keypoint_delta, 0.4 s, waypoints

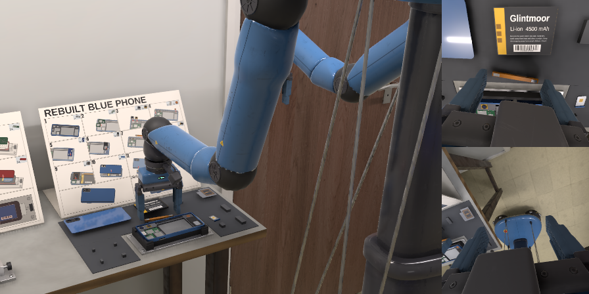R 158 508 1629, 0 100 0, 93 0 36, 94. L -141 732 1351, 0 100 0, 92 0 39, 88. Base. Camera 764, 1 37 93, 100 -3 0

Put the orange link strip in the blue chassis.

R499500500 L499511502 B500500500
